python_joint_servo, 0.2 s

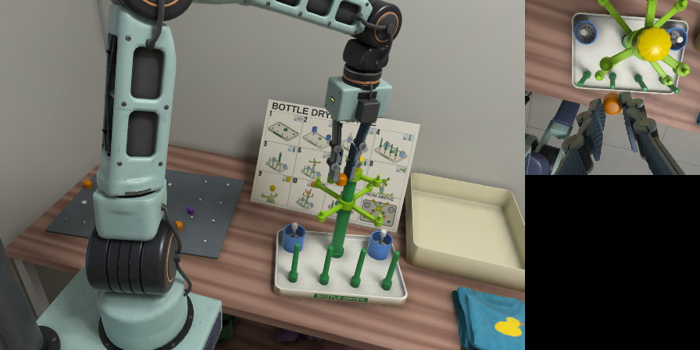R joints -13 12 -59 101 11 73 100, 359 -260 312, -1 0 -100, 52 -86 0, 21. Torso joints 341. Base. Camera -325 -262 747, 80 19 -57, 27 -96 5
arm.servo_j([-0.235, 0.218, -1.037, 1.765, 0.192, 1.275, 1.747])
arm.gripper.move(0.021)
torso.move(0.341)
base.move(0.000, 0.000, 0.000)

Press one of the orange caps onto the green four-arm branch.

arm.servo_j([-0.081, 0.395, -1.045, 1.678, 0.345, 1.275, 1.704])
arm.gripper.move(0.000)
torso.move(0.340)
